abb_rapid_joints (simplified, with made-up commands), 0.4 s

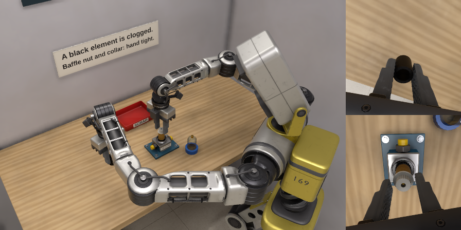R joints 101 6 -100 70 -76 86 -18, 492 13 110, 0 0 -100, -99 17 0, 35. L joints 92 40 -80 73 88 -101 22, 540 262 137, 0 0 -100, -19 -98 0, 25. Torso joints 366. Base. Camera -87 854 1047, 40 -65 -65, -85 -53 1
T_ROB_R: MoveAbsJ [101.5,5.9,-100.2,70.1,-76.0,85.6,-17.6], v10, fine, tool0;
T_ROB_R: g_MoveTo 34.8;
T_ROB_L: MoveAbsJ [91.7,39.9,-79.8,72.5,88.0,-101.1,21.5], v10, fine, tool0;
T_ROB_L: g_MoveTo 24.8;
Set_torso [366.4];
Set_base [0.0,0.0,0.0];

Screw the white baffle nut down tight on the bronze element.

T_ROB_R: MoveAbsJ [101.1,6.1,-99.7,70.3,-76.6,85.8,-47.0], v10, fine, tool0;
T_ROB_R: g_MoveTo 0.0;
T_ROB_L: MoveAbsJ [91.6,39.9,-79.8,72.6,88.0,-101.1,21.5], v10, fine, tool0;
T_ROB_L: g_MoveTo 19.0;
Set_base [0.1,0.0,0.0];
